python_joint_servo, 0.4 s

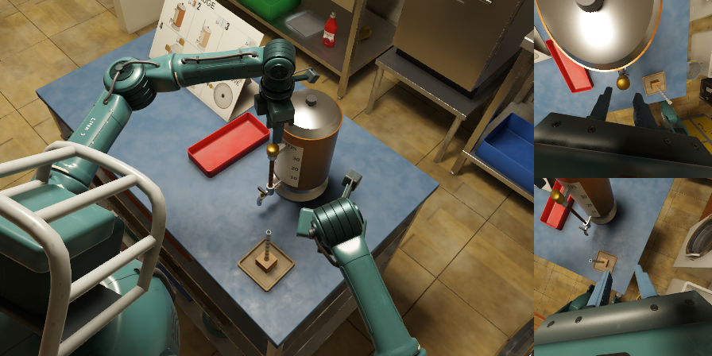R joints 96 40 -70 112 -91 89 34, 456 -89 338, 33 27 -90, 63 -77 0, 40. L joints 104 29 -89 70 99 -102 -162, 554 183 311, 0 0 -100, -40 -92 0, 38. Torso joints 492. Base. Camera 75 -329 1120, 39 43 -82, 77 -64 3
right.servo_j([1.674, 0.690, -1.227, 1.957, -1.590, 1.554, 0.592])
right.gripper.move(0.040)
left.servo_j([1.816, 0.508, -1.552, 1.215, 1.725, -1.777, -2.830])
left.gripper.move(0.038)
torso.move(0.492)
base.move(0.000, 0.000, 0.000)

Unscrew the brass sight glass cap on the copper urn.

right.servo_j([1.674, 0.692, -1.226, 1.960, -1.589, 1.554, 0.592])
left.servo_j([1.740, 0.532, -1.562, 1.277, 1.683, -1.707, -2.776])
